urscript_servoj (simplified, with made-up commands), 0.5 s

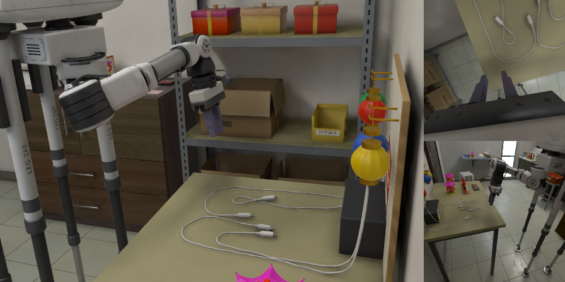R joints 46 97 -71 135 -83 96 -97, 579 133 964, 20 5 -98, 12 -99 -2, 30. Torso joints 585. Base. Camera 1208 -815 1341, -53 78 -34, 84 55 -5
servoj([0.8006, 1.6866, -1.2401, 2.3555, -1.4515, 1.6745, -1.6883])
rq_move(185)
set_torso([0.585])
set_base([0.000, 0.000, 0.0000])

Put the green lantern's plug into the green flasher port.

servoj([1.0547, 1.5586, -1.3822, 2.3475, -1.7567, 1.5321, -2.0667])
set_base([0.000, 0.000, -0.0001])
